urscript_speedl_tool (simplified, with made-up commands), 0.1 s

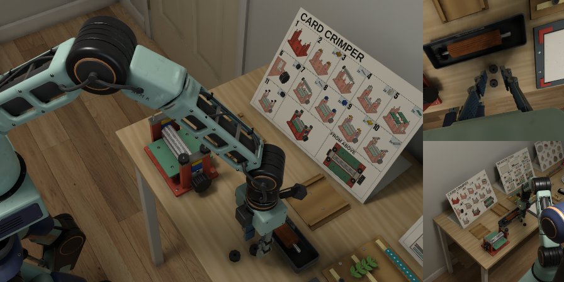R 104 1053 551, 1 100 0, 53 0 -85, 38. Base. Camera 1104, 0 78 62, 100 -1 0

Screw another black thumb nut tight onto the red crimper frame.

speedl(in_tool([-0.001, 0.001, 0.064, 0.00, 0.00, 0.00]), a=5)
rq_move(184)
set_base([0.000, 0.000, 0.00])
